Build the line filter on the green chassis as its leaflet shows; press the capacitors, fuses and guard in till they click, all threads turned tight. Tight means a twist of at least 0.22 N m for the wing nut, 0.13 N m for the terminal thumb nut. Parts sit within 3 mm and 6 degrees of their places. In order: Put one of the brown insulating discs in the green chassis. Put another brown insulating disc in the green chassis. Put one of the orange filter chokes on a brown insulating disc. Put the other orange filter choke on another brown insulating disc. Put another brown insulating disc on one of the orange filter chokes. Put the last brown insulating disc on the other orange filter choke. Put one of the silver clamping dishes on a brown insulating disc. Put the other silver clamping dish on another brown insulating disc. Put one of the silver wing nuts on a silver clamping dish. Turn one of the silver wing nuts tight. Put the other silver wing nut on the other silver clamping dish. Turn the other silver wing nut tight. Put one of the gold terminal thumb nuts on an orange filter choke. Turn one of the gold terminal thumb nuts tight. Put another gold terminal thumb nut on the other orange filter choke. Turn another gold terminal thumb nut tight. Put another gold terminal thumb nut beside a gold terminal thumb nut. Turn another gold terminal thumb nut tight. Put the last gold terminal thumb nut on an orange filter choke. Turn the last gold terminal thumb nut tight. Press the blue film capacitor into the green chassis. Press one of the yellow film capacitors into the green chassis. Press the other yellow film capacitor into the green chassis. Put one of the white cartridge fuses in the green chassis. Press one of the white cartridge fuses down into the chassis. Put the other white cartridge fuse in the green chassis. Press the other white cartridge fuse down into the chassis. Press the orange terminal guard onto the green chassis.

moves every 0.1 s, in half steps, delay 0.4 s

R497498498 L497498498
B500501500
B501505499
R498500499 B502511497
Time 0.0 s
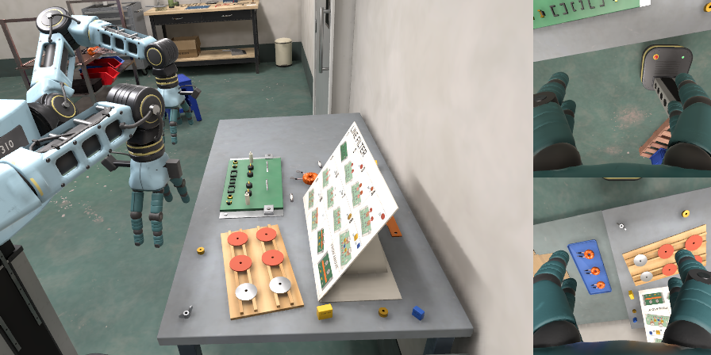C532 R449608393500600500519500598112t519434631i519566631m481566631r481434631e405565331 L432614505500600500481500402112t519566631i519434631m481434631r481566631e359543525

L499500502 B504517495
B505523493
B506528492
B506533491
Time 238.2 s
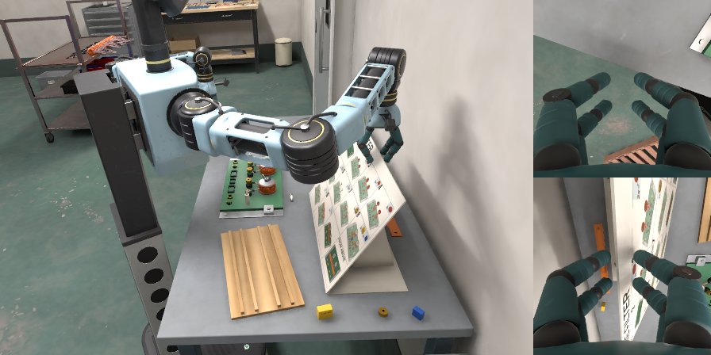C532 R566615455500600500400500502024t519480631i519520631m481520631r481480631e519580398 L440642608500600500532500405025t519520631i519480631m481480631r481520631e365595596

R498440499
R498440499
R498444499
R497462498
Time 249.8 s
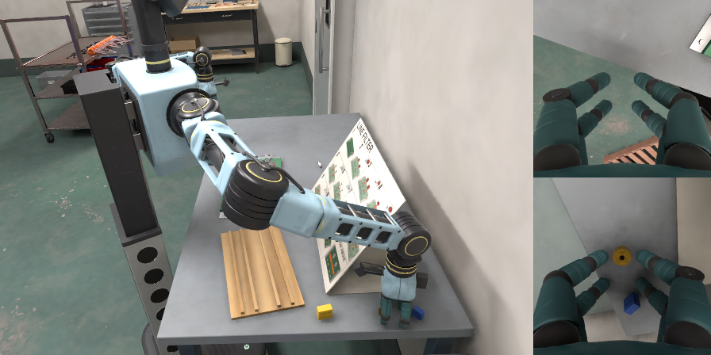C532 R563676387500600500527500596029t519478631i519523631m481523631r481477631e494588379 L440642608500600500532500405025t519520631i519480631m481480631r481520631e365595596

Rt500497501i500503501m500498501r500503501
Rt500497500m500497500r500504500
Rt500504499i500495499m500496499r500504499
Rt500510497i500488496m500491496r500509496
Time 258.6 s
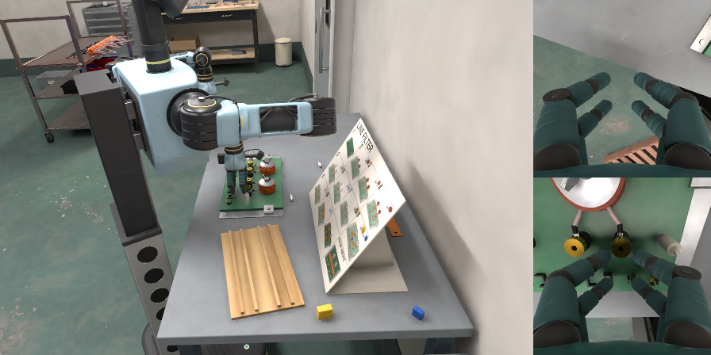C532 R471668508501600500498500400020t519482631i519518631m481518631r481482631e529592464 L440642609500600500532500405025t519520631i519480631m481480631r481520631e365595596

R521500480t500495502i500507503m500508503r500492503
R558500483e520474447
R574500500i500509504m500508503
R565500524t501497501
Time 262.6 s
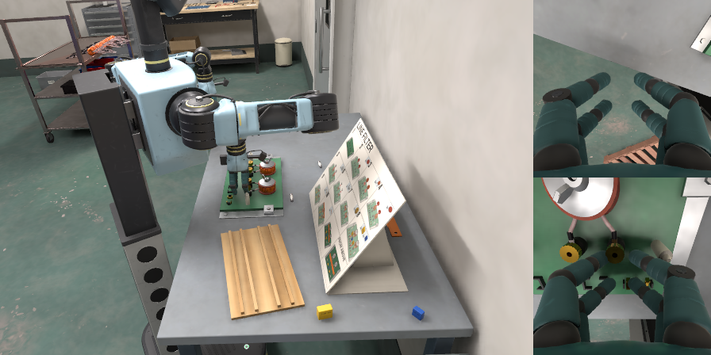C532 R478668506500600500499500400019t518480632i519515631m481515631r481484631e532588457 L440642609500600500532500405025t519520631i519480631m481480631r481520631e365594596

R490498466i500493498
R553498469i500497499
R578500490
R561500519e511482474
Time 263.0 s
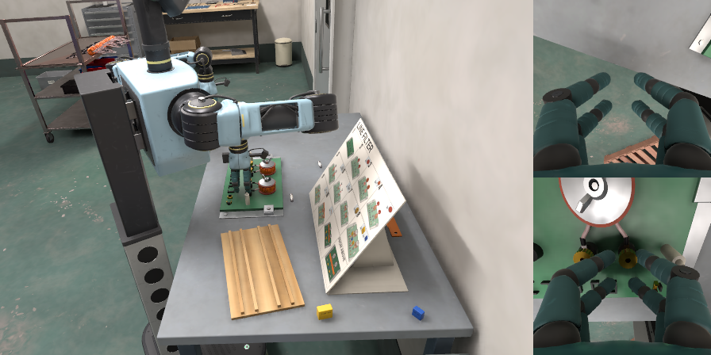C532 R472668509501600500499500400018t518485631i519520632m481515631r481484631e529590465 L441642609500600500532500405025t519520631i519480631m481480631r481520631e365595596

R509502528t501508498e492498525
R445500526t500503499e478512566
R422500503t500501500e477516563
R437498477
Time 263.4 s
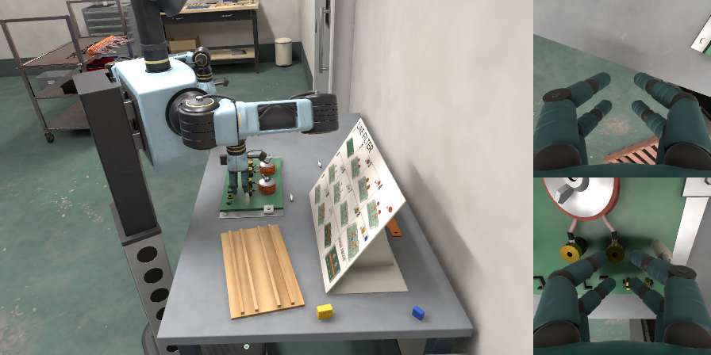C532 R478668506500600500499500400020t518480632i519516631m481515631r481484631e532588457 L440642609500600500532500405025t519520631i519480631m481480631r481520631e365594596

R492498465i500493498
R553498469
R578500490i500499500
R561500519
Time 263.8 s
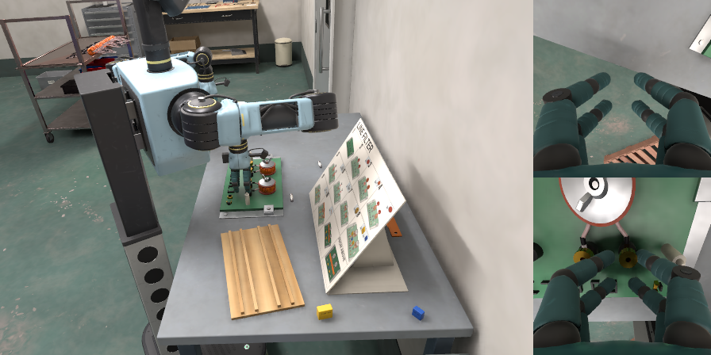C532 R472668509501600500499500400018t518485631i519519632m481515631r481484631e529590466 L440642609500600500532500405025t519520631i519480631m481480631r481520631e365595596

R530500527t501508498
R506498525t501503499
Rt500501500
Rt500499500
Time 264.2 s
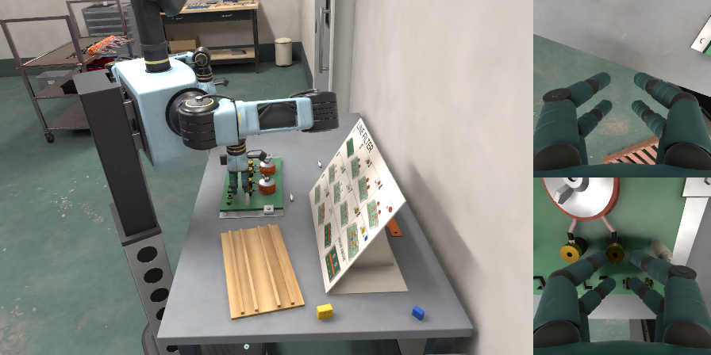C532 R478668506500600500499500400019t518480632i519515631m481515631r481484631e532587457 L440642609500600500532500405025t519520631i519480631m481480631r481520631e365595596

hold
hold
R460500497
R425500498
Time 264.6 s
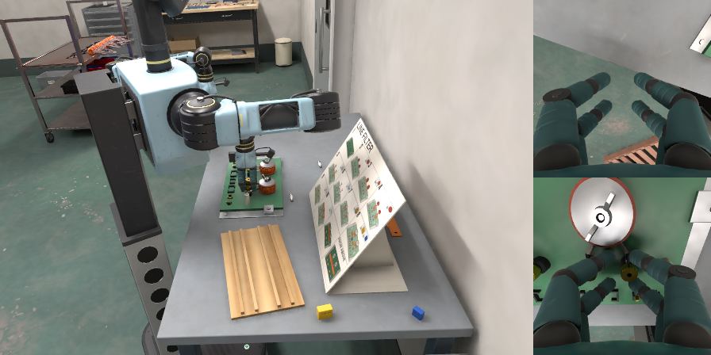C532 R480668510500600500499500400014t519485631i519515631m481515631r481484631e531587459 L440643609500600500532500405025t519520631i519480631m481480631r481520631e365595596

R423500480
R456500467
R522500467i500495499
R570500479i500498500
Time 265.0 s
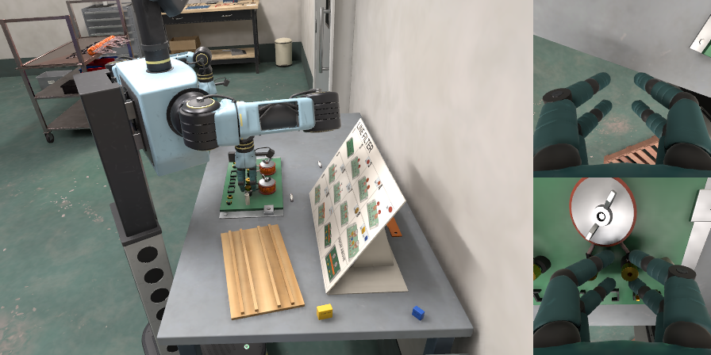C532 R478668510501600500499500400017t519484631i519517631m481515631r481484631e530589463 L441642608500600500532500405025t519520631i519480631m481480631r481520631e365595596

R573500506e515478455
R543500525t501506499e501488498
R476500530e487504546
R427498517e476518569
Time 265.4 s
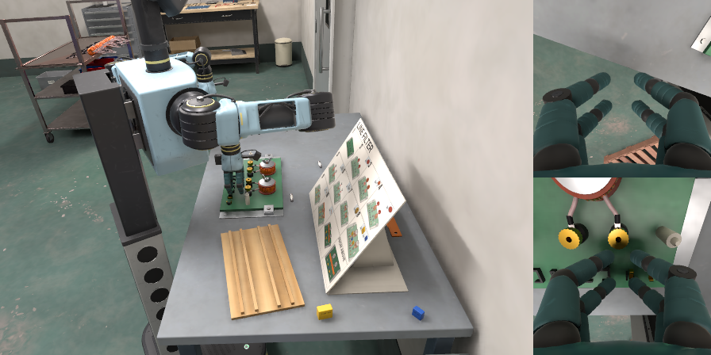C532 R472668506501600500499500400016t518483631i519516631m481515631r481484631e531589460 L440643609500600500533500405025t519520631i519480631m481480631r481520631e365595596

R427498490e482516547
R458498468e499504506
R525500466t500499500
R571500477
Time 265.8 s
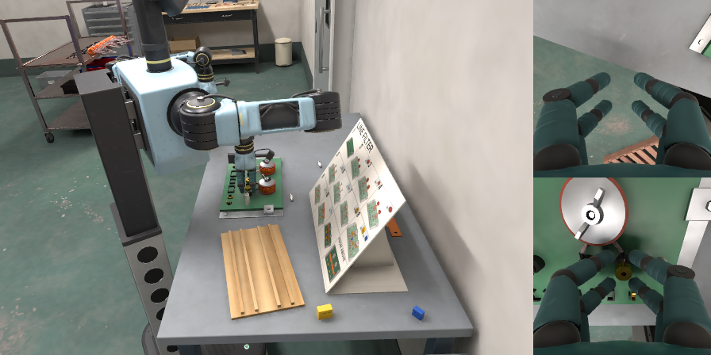C532 R478668509500600499499499400016t519485631i519517632m481515631r481484631e530588463 L441642608500600500532500405025t519520631i519480631m481480631r481520631e365595596

R573500506
R540500526t501506498
R476500530t501505499
R427498517t500502500
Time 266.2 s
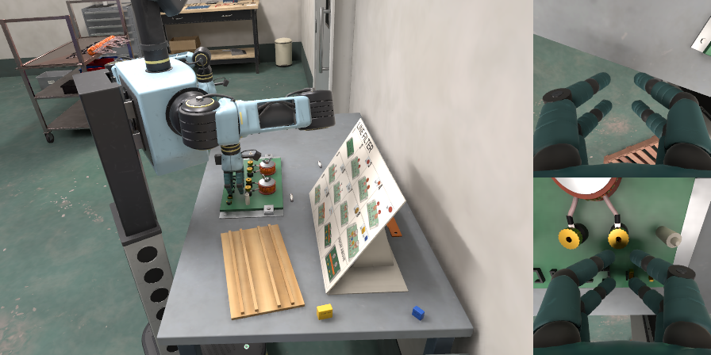C532 R473668506500600500499500400017t518483632i519516632m481515631r481484631e531588460 L440643609500600500532500405025t519520631i519480631m481480631r481520631e365595596

R425498489
R458498468i500493498
R523500465
R573500478t500499500e522474434
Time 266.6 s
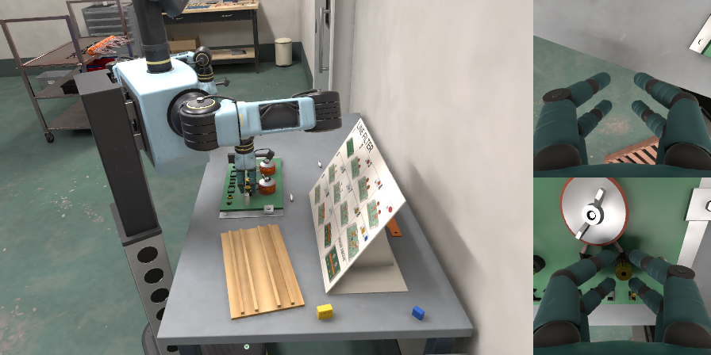C532 R478668509501600499499499400017t519485631i519518632m481515631r481484631e530588463 L441642608500600500532500405025t519520631i519480631m481480631r481520631e365595596

R573500506
R540500526t501506498
R476500530
R427500517
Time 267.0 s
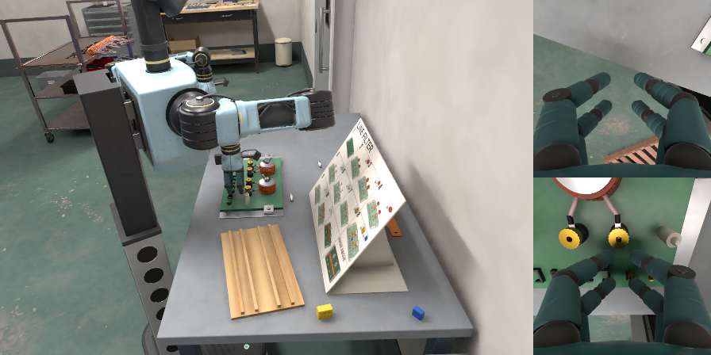C532 R472668506500600500499500400016t518483632i519516631m481515631r481484631e531588460 L440643609500600500532500405025t519520631i519480631m481480631r481520631e365595596

R430500489
R463498469
R523498465
R563498479
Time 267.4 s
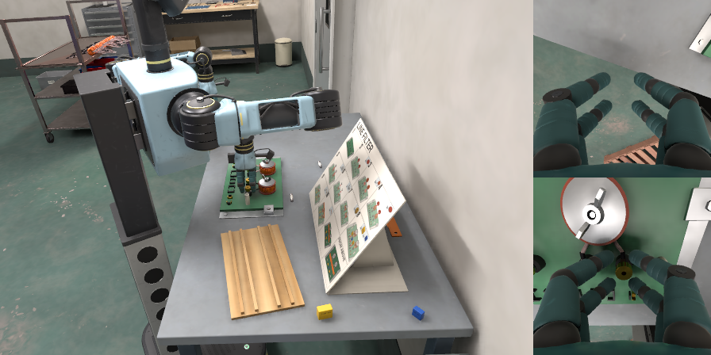C532 R478668509501600499499499400017t518484631i519517632m481515631r481484631e530587463 L441642608500600500532500405025t519520631i519480631m481480631r481520631e365595596

R560500508
R536502526
R480500526t501506499
R441500514t500501500
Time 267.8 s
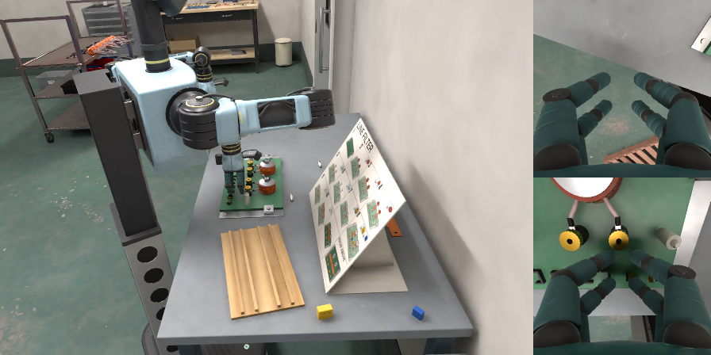C532 R473668506500600500499500400017t518483631i519516631m481515631r481484631e531587461 L440643609500600500532500405025t519520631i519480631m481480631r481520631e365594596

R440498488e487506539
R464498470t500499500
R519500467
R558500481
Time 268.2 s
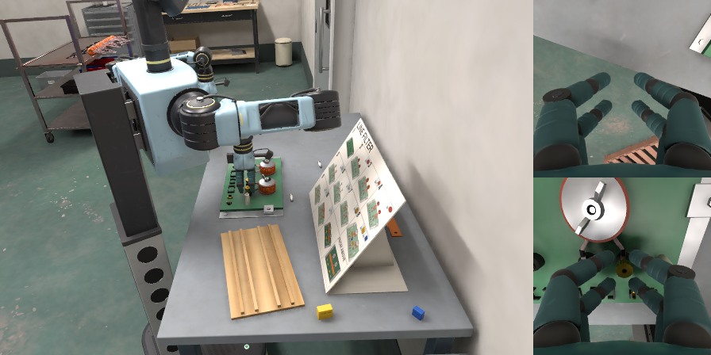C532 R477668509501600499499499400017t519485631i519518632m481515631r481484631e530588463 L441642608500600500532500405025t519520631i519480631m481480631r481520631e365595596

R559500507
R534500525t501506499
R480500526t501506499
R440500516t500502500
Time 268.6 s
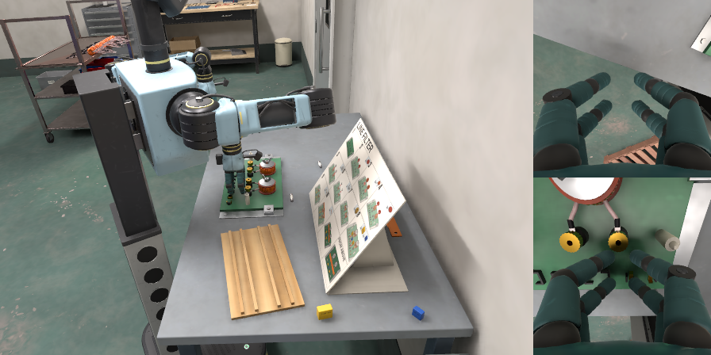C532 R473668506500600500499500400017t518482631i519516631m481515631r481484631e531587461 L440643609500600500532500405025t519520631i519480631m481480631r481520631e365595596

R440500488
R466498471t500499500
R519498467
R558500481
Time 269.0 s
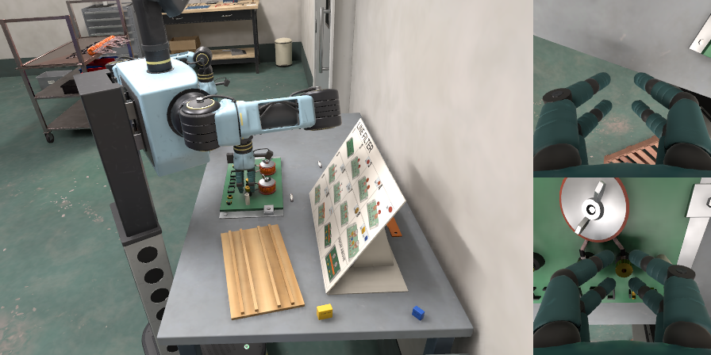C532 R477668509501600499499499400016t519485631i519518632m481515631r481484631e530587463 L441642608500600500532500405025t519520631i519480631m481480631r481520631e365595596

R559500507
R536502526e501488503
R482500527t501506498 Le498498499
R443500515t500502499
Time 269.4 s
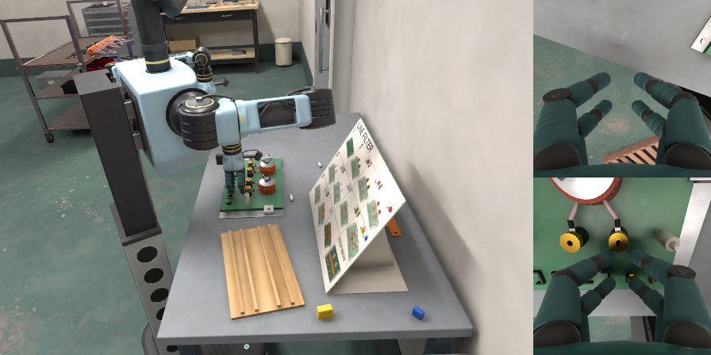C532 R473668506500600500499500400017t518483632i519516631m481515631r481484631e531587461 L440643609500600500532500405025t519520631i519480631m481480631r481520631e365595596

R440498488
R463498469
R518498469
R560500482
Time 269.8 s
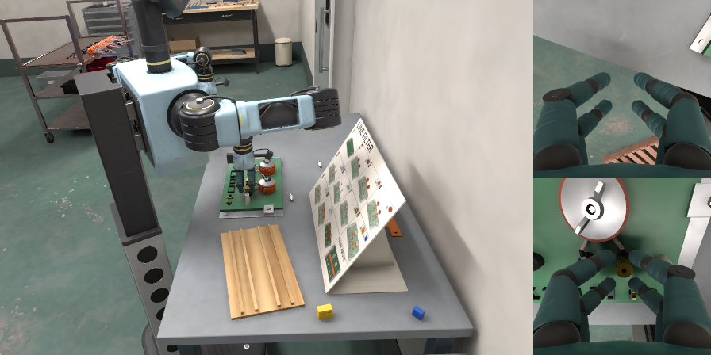C532 R478668509501600499499499400017t519485631i519518632m481515631r481484631e530586464 L441642608500600500532500405025t519520631i519480631m481480631r481520631e365595596

R559500507t500499501
R536502526t501505499
R482500527t501506499
R442500517t500497500i500505500m500505500r500496500
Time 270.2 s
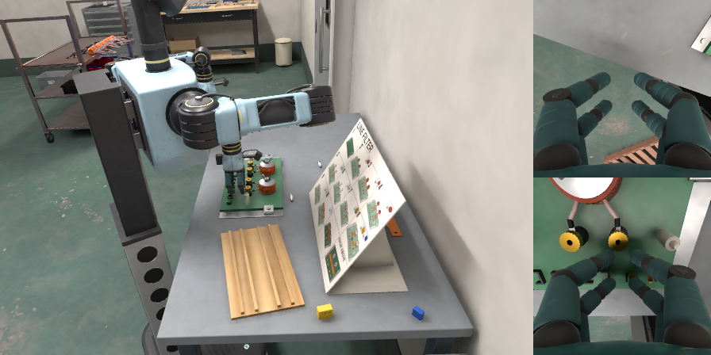C532 R473668506500600500499500400016t518483631i519516631m481515631r481484631e531585462 L440643609500600500532500405025t519520631i519480631m481480631r481520631e365594596

R438498496
R453498486
R480498483r500498500
hold
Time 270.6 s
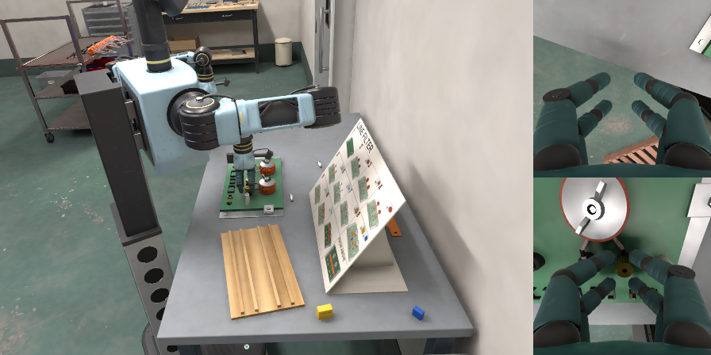C532 R478668509501600499499499400017t519485631i519518632m481516631r481484631e530586464 L441642608500600500532500405025t519520631i519480631m481480631r481520631e365594596

hold
hold
hold
hold
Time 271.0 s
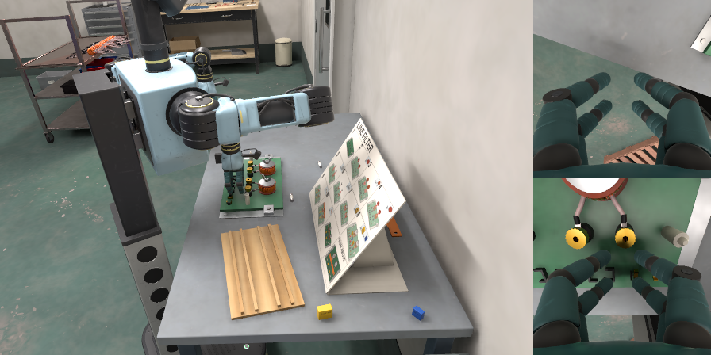C532 R470668508501600500499500400024t518480631i519521631m481520631r481480631e529587467 L440643609500600500532500405025t519520631i519480631m481480631r481520631e365594596

hold
R510500494500484500500t500499500
R521502492500464500500
R530502488500438500500
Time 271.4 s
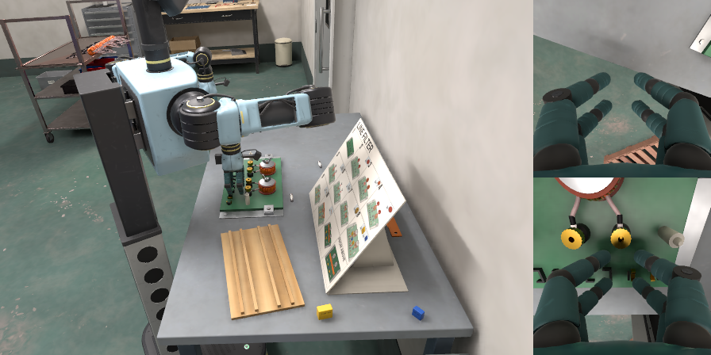C532 R470668508501600500499500400024t518480631i519521631m481520631r481480631e529587467 L440642609500600500532500405025t519520631i519480631m481480631r481520631e365594596

R530500485500422500500t500506500i500495500m500495500r500505500
R520500486500438500500
Rt500506500i500495500m500495500
Rt500501499i500495500m500495500r500505500
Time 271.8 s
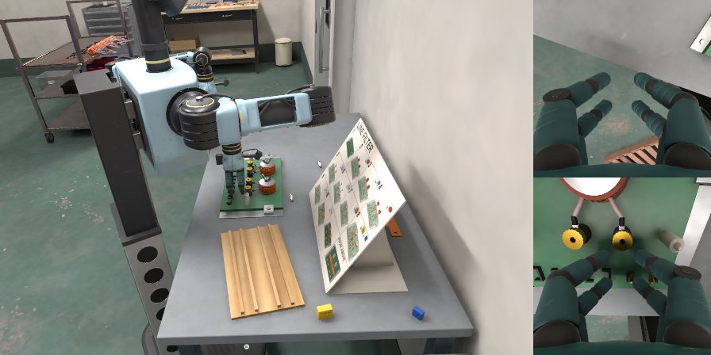C532 R472668507501600500511500401025t518479631i519521631m481520631r481480631e530585464 L440642609500600500532500405025t519520631i519480631m481480631r481520631e365594596

R501500498500498500500t500501499i500499500m500495500r500505500
Rt500509497i500490496m500491497r500508497
Rt500520491i500474486m500476487r500523487
Rt500529484i500461474m500466475r500534476
